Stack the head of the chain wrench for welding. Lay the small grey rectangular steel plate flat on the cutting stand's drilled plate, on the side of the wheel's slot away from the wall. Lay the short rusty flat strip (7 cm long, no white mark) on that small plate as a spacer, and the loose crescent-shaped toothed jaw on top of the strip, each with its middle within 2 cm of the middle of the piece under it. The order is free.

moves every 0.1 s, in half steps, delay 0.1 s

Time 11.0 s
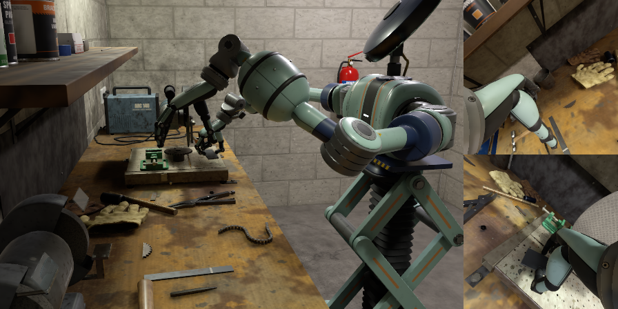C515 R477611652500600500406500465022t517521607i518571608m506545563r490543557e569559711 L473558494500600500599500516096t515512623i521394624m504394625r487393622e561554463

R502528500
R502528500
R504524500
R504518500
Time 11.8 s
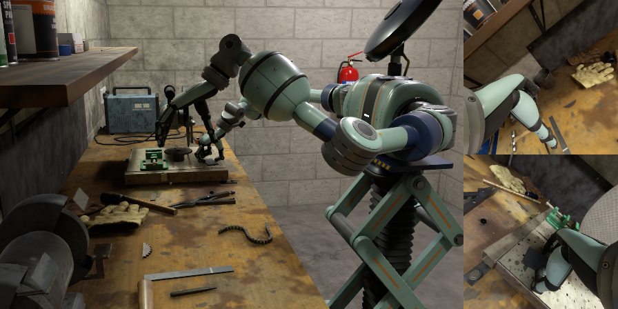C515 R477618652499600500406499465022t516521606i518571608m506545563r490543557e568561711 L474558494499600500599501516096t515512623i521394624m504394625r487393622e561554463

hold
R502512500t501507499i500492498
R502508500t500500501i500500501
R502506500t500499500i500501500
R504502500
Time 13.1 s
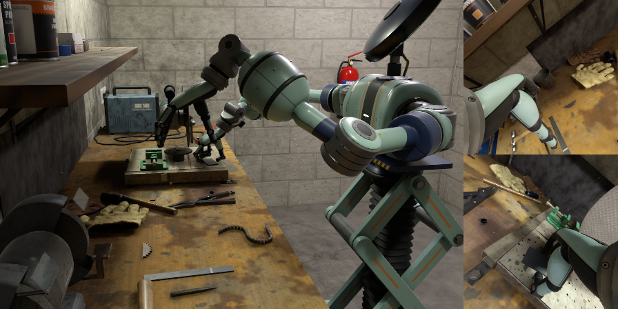C515 R477619652500600500406500465031t516516607i517578608m506545569r490542561e568561710 L473558494500600500599500516096t515512623i521394624m504394625r487393622e561554463

R504466496r500499503
R502452480
R503450457500504500500
R502468427500510500500e438494465
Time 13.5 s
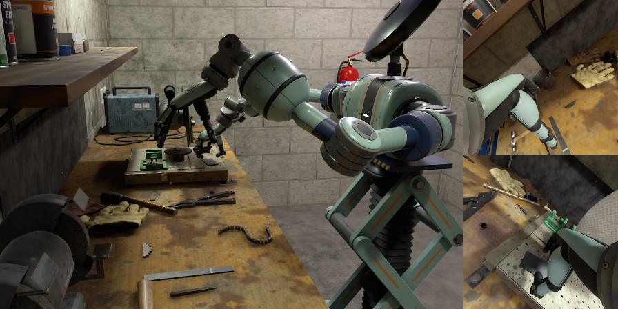C515 R477611649500600500406500465030t516516607i516578608m506544574r490540565e566559709 L474558494500600500599500516096t515512623i521394624m504394625r487393622e561554463

R501488403500516500500e422496452
R500500391500518500500
R494506390500520500500
R478508396500520502500
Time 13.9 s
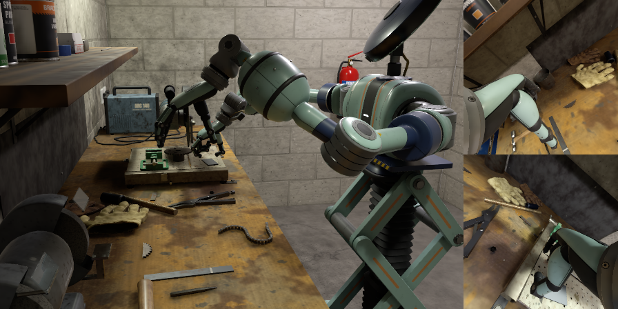C515 R477609631500600500403500474030t516516607i516578608m506544574r490540566e556558703 L473558494500600500599500516096t515512623i521394624m504394625r487393622e561554463

R461508404500520502500
R440508416500520500500e412506397
R424508430500518500500
R412506448500518502500
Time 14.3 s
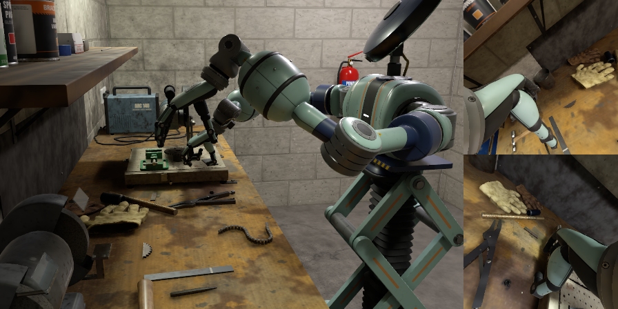C515 R468611610501600500401501489030t516516607i516578608m506544574r490540566e539560686 L474558494500600500599500516096t515512623i521394624m504394625r487393622e561554463

R407508458500518502500
R412518468500516502500
R424528472500514502500e462520400
R452534485e473520423
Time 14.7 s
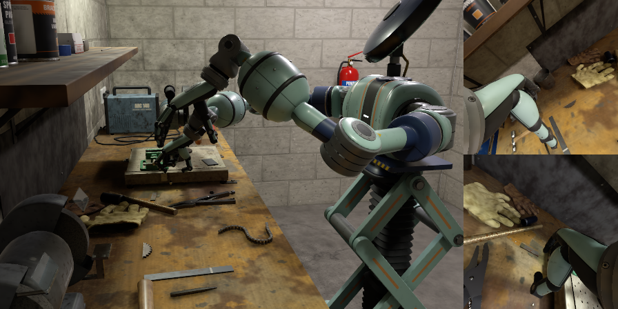C515 R449614600501600500400501502030t516516607i516578608m506544574r490540566e527561666 L473558494500600500599500516096t515512623i521394624m504394625r487393622e561554463

R477534495e486520451
R494524503
hold
hold
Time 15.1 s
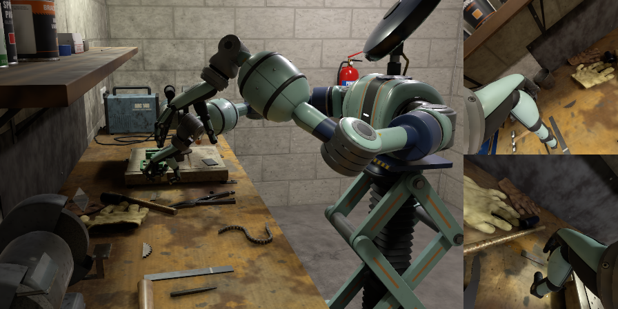C515 R441621597501600500400501506030t516516607i516578608m506544574r490540566e525564658 L473558494500600500599500516096t515512623i521394624m504394625r487393622e561554463

hold
R498508498t500502500i500498500
R489518495t500505500i500495500
R481526490500500502500
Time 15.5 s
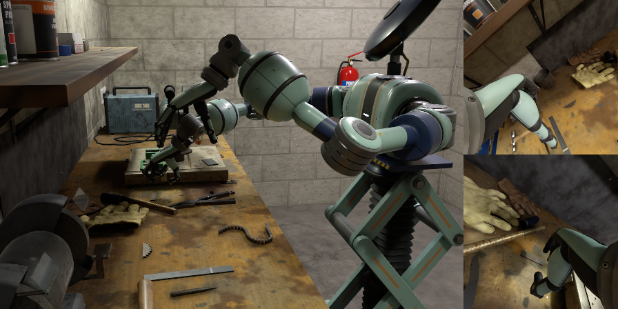C515 R440622597500600500400500505028t516517607i516577608m506544574r490540566e524565657 L473558494500600500599500516096t515512623i521394624m504394625r487393622e561553463

R477530489500498502500t501505500i501495500
R481530490i501495500
R487526493
R496520496i500498500
